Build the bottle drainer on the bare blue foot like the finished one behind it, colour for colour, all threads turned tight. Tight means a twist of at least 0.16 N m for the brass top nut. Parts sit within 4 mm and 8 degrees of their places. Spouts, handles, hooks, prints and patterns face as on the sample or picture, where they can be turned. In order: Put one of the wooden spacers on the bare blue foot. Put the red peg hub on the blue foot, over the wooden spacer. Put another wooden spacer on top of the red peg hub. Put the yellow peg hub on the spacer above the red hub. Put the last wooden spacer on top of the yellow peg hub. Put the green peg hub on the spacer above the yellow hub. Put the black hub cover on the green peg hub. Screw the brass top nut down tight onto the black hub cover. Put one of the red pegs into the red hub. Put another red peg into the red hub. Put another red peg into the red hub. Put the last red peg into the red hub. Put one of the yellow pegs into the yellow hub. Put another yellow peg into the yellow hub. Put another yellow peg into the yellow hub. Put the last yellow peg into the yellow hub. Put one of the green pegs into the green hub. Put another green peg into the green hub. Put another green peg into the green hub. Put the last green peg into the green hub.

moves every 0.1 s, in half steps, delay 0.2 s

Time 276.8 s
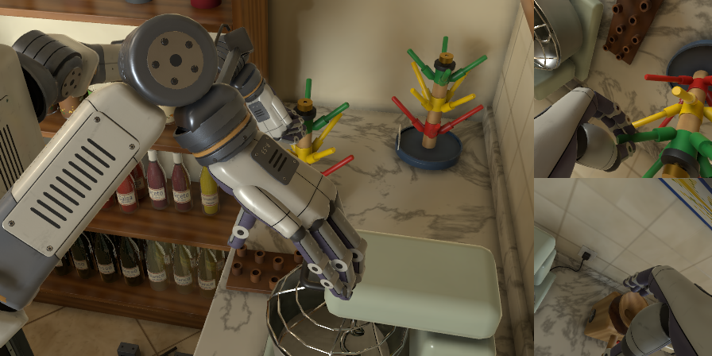C539 R505603349500600500593500464096t515488623i521606624m504606625r487607622l472604602e428597311 L514669503570546554487433573006t515465624i524444625m506444625r490457556l478458551e423653545

L500498497t500505500i500495500m500495500
L498496496t500512500i500488500m500486500r500502503l501502503
L498494493t500508500m500489500r500503504l500501503
L489486484500500503500r500502506l501502506
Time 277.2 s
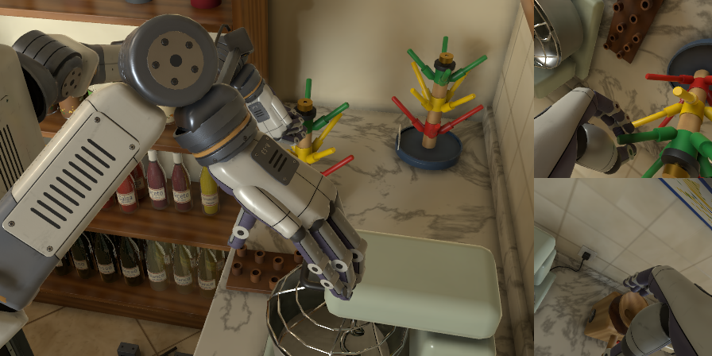C539 R505603349500600500593500464096t515488623i521606624m504606625r487607622l472604602e428597311 L514668502570545555486433573018t514471624i524438625m506437626r490458557l478458551e423653545

L483476473m500499500l500501504
L490464453500496500500
L501454438500488500500i499500500r500500502l500500502
L512462444500486500500r500500502e586394501
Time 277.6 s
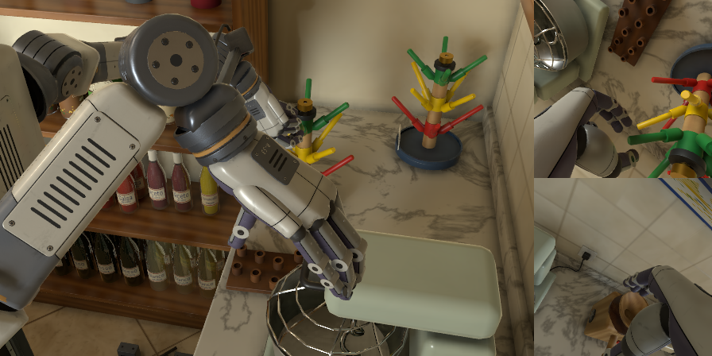C539 R505603349500600500593500464096t515488623i521606624m504606625r487607622l472604602e428597311 L511664497570546555486433573030t514476624i524431625m506431626r490460562l478460557e429648546

L519484467499486502500r500500502l501500502e560442490
L524498478499486502500r500500502e549500477
L524500481500488500500e549534464
L525500476500488500500e549552457
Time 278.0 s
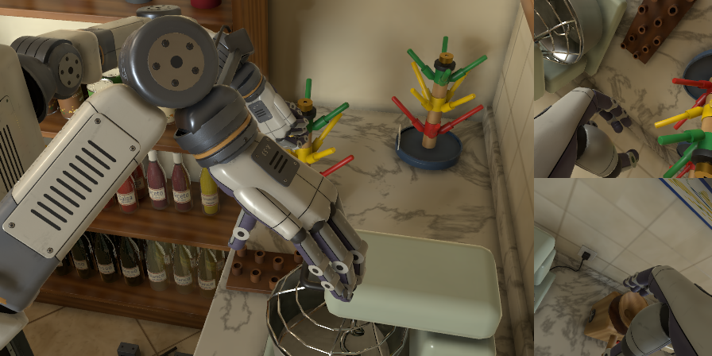C539 R505603348500600500593500464096t515488623i521606624m504606625r487607622l472604602e428597311 L514659489563546563479433571030t514476624i523431625m506431626r490460565l479460559e443635544

L525500473500488500500e546556452
L530498470500486500500e550554442
L532500467500486500500
L525500473500488500500
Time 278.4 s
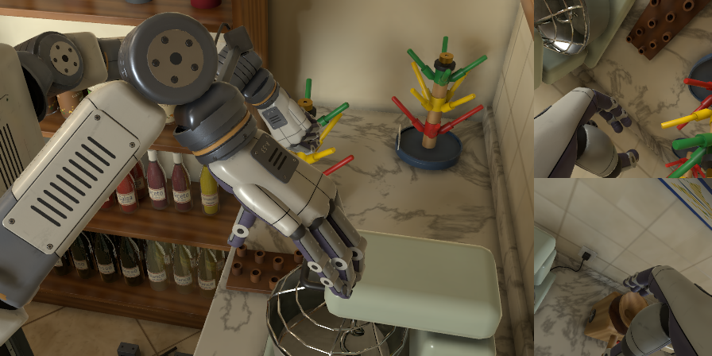C539 R505603349500600500593500464096t515488623i521606624m504606625r487607622l472604602e428597311 L519659484557546568472433569030t514476624i523431625m506431626r490460566l479460559e453646534

hold
hold
hold
L499498502
